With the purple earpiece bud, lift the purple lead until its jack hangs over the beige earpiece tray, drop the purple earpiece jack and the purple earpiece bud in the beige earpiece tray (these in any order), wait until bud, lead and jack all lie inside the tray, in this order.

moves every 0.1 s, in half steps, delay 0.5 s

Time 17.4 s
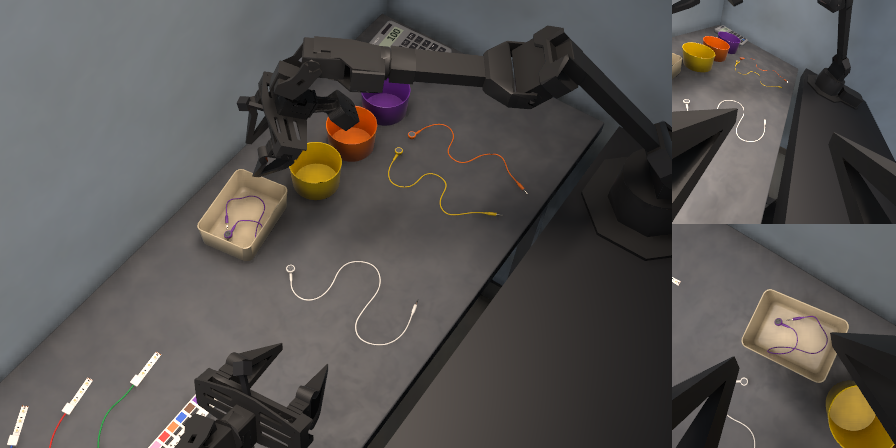C555 R467756460456589488474501597066 L489736367557532576582478448066

hold
hold
hold
hold
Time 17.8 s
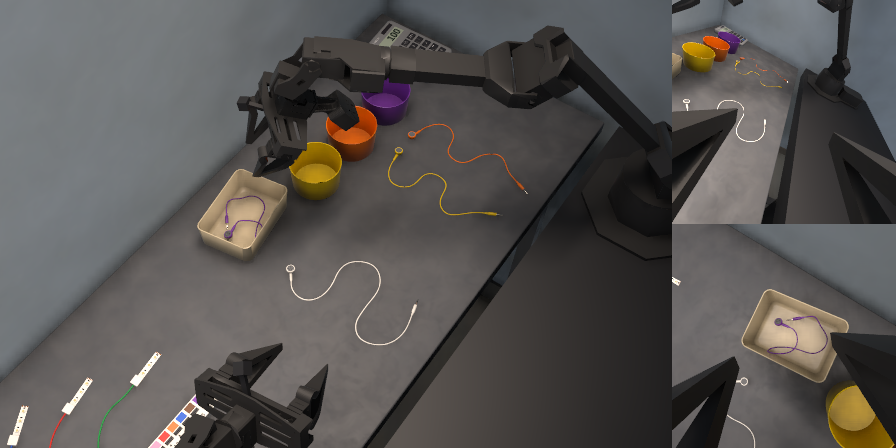C555 R467756460456589488474501597066 L489736367557532576582478448066

hold
hold
hold
hold
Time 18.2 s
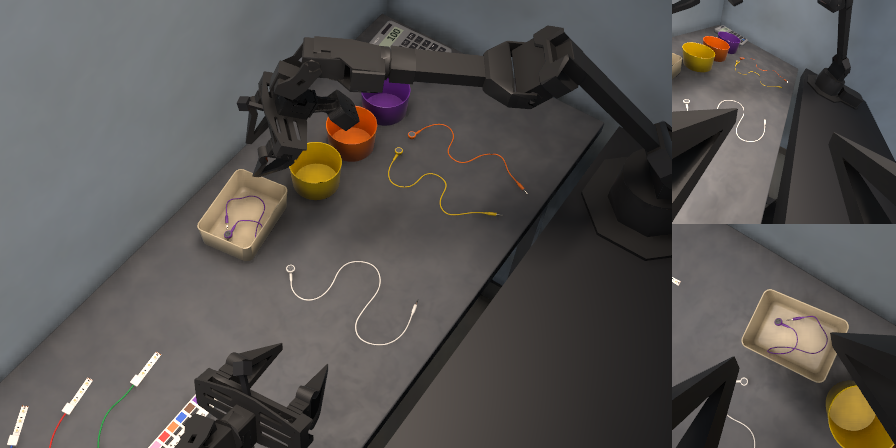C555 R467756460456589488474501597066 L489736367557532576582478448066

done
